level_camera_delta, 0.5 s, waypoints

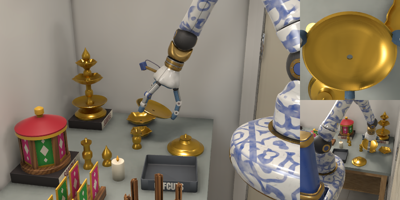R 9 441 1078, -39 92 0, 60 25 76, 122, tips 0 -70 147, 60 34 147, -60 34 147. Base. Camera 555, -1 36 93, 100 2 0

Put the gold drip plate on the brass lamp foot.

R569508437500500466485t500506502i489494502m511494502 B500500500
